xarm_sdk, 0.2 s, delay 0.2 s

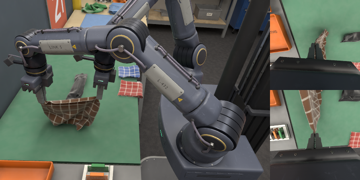R 421 -9 935, 13 1 -99, 0 -100 -1, 2. L 626 12 919, 5 -1 -100, -22 -97 0, 2. Base. Camera 330 602 1443, -5 -79 -61, -100 0 7
right.set_servo_cartesian([420.6, -8.9, 934.5, -179.5, -7.5, -0.2])
right.set_gripper_position(15)
left.set_servo_cartesian([626.2, 11.8, 919.0, -179.9, -2.9, -12.9])
left.set_gripper_position(18)
base.move(0.0, 0.0, 0.0)

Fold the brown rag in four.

right.set_servo_cartesian([384.3, -24.0, 981.5, -180.1, -3.1, -0.2])
right.set_gripper_position(0)
left.set_servo_cartesian([602.7, -13.2, 973.5, -180.0, -2.0, -10.3])
left.set_gripper_position(10)
base.move(0.1, 0.1, 0.0)
